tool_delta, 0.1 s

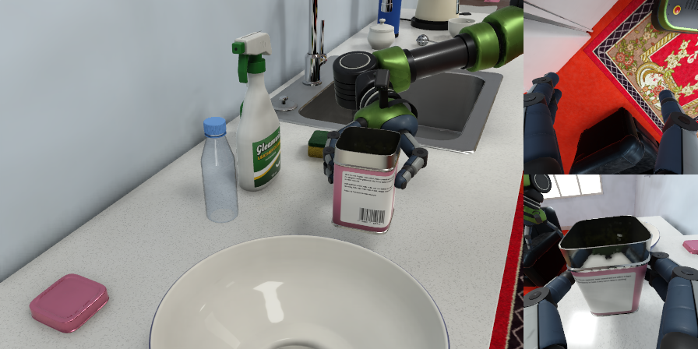R 125 326 582, -38 21 -90, -92 0 39, 68, tips 0 -44 145, 12 41 147, -12 41 146. L 281 433 149, 0 100 0, 96 0 29, 126, tips 0 75 145, 12 -74 147, -12 -74 147. Camera 470, -2 49 87, 100 4 0

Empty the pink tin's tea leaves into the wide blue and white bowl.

R551518533494500498486t500517497i500486498m500485498 L500500500500500500500
